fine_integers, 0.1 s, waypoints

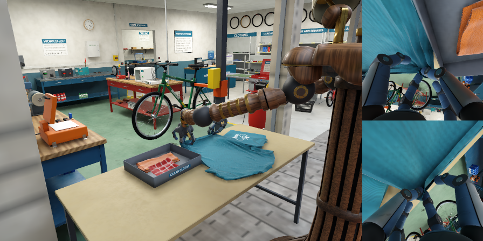R 980 -239 58, 45 20 -87, 89 -4 45, 0, tips 0 -11 182, 55 0 179, 2 7 183, -55 0 178. L 932 159 104, 42 -26 -87, -33 85 -41, 0, tips 0 8 179, 55 0 179, 0 -12 179, -54 0 179. Base. Camera -354 1295 789, 72 -63 -29, -66 -75 -3
97966,-23895,5787,20271,20342,6995,0,0,-1060,18173,5502,-4,17932,199,726,18262,-5495,9,17840,93190,15858,10370,-5954,26667,-4971,14,0,775,17868,5475,-4,17899,-41,-1199,17908,-5440,23,17887,0,0,0

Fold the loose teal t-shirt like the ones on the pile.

98704,-23817,5325,20278,20179,7004,0,0,2549,15498,5469,-4,17925,35,-4424,14171,-5520,3,17842,93388,15796,10240,-5947,26637,-4956,48,0,-2103,15657,5530,-5,17953,15,2910,14507,-5545,31,17957,-1,-1,0
